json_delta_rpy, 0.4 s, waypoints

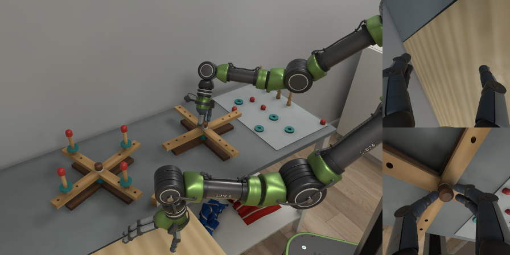R 690 -177 99, 0 -17 -99, -3 -99 17, 30, tips 0 -23 144, 12 23 146, -12 25 146. L 673 472 151, 49 20 -85, -78 -33 -53, 126, tips 0 75 145, 12 -74 147, -12 -74 147. Base. Camera 398 1017 1033, 22 -76 -62, -96 -29 1

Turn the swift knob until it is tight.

{"right": {"position": {"x": -1.6, "y": -0.9, "z": 1.0}, "rotation": {"roll": 0.5, "pitch": 0.1, "yaw": 61.2}, "grip": 0.22, "thumb": {"thumb_x": 0.0, "thumb_y": 2.4, "thumb_z": -1.2}, "index": {"index_x": 0.0, "index_y": -0.1, "index_z": -0.3}, "middle": {"middle_x": 0.0, "middle_y": -0.5, "middle_z": -0.2}}, "left": {"position": {"x": -0.4, "y": 0.0, "z": 0.2}}, "base": {"forward": -0.1, "left": -0.1, "turn_left": 0.0}}
